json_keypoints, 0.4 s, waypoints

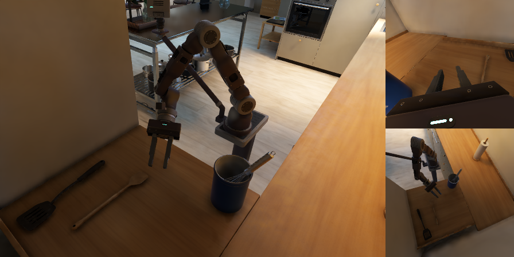R 549 -63 140, 74 44 -51, 54 -84 7, 37. Camera 931 341 730, -64 -46 -62, -61 79 5
{"arm": {"points": [460.5, -115.2, 201.8, 534.1, -39.2, 138.3, 564.8, -86.6, 142.5]}}

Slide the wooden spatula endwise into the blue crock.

{"arm": {"points": [508.2, -148.8, 163.3, 593.6, -107.5, 84.5, 602.7, -163.4, 85.4]}}
